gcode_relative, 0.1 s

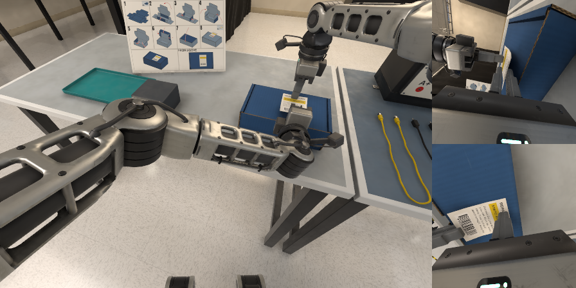R 611 -262 90, 0 0 -100, 93 -36 0, 0. L 518 -229 95, 91 -35 -20, -19 7 -98, 10. Base. Head -1 50. Camera 117 -1 436, 65 -1 -76, -2 -100 0

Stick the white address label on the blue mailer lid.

T1 G91 G1 X0.0 Y0.0 Z0.0 A0.0 B0.0 C0.0 S0.2
T2 G91 G1 X0.0 Y0.0 Z0.0 A0.0 B0.0 C0.0 S11.4
